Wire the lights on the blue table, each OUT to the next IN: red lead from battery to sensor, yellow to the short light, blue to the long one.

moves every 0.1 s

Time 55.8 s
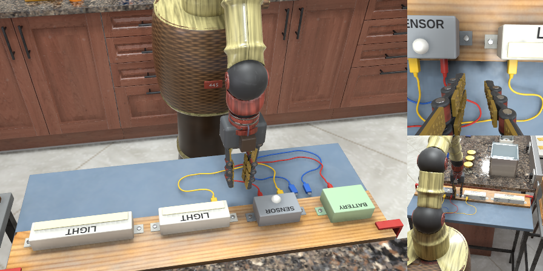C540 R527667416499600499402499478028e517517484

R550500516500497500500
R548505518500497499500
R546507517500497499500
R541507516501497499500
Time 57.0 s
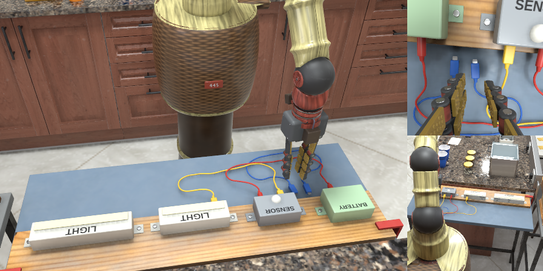C540 R560672427500600500404500471028e536519488

hold
hold
hold
hold
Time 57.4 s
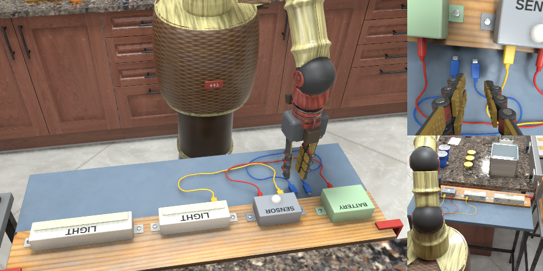C540 R560672427499600500404499471027e536519488

hold
R499499501
R500505500
R500513500
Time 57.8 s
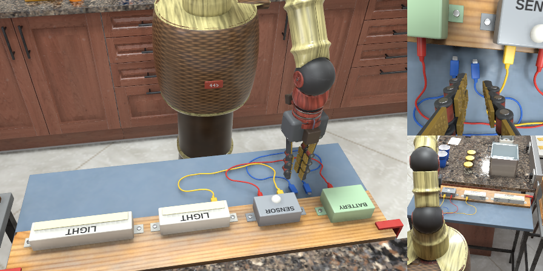C540 R560672427499600500404499471023e536520488

R500520500
R500522500500499499500
R499518501
R499511501
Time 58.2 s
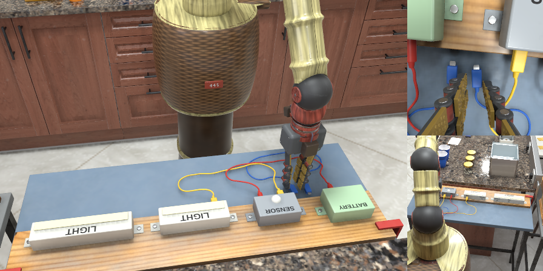C540 R561682427500600501405500470023e538526484

R499504501499500500500
hold
hold
R499500502500500500490
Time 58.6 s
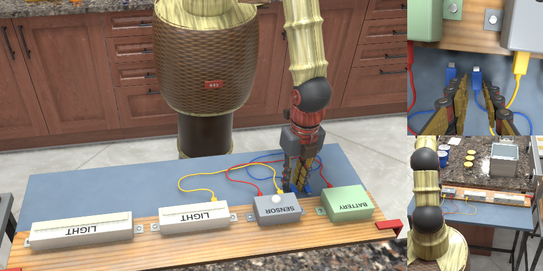C540 R561683427500600500405500470023e538527484

R499500502500500500490
R499500502500500500490
hold
R498500501500500500479
hold
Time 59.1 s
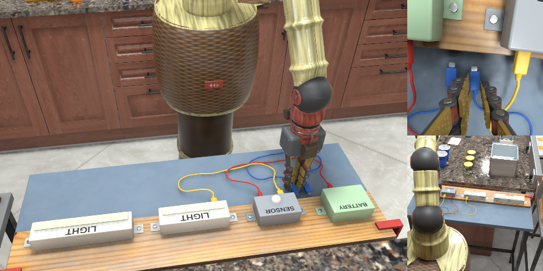C540 R561683427500600500405500470015e538527484

hold
hold
hold
hold
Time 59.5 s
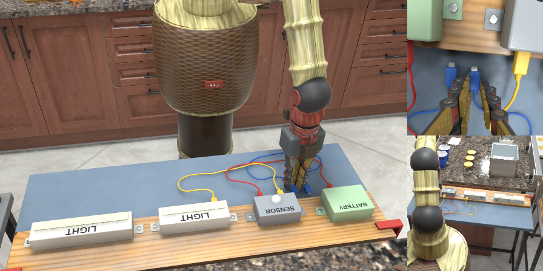C540 R561683427500600500405500470014e538527484

hold
hold
R499487502
R497475503
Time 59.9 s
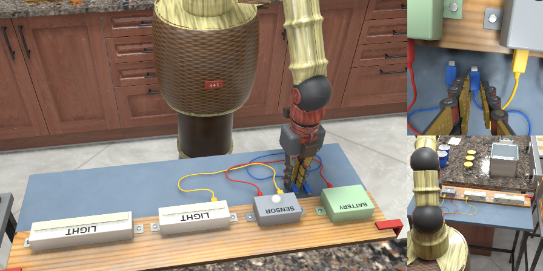C540 R561681427500600500405500470013e538526484

R490460502500501500500
R479457503501502500500
R462469498
R448487495501502500500
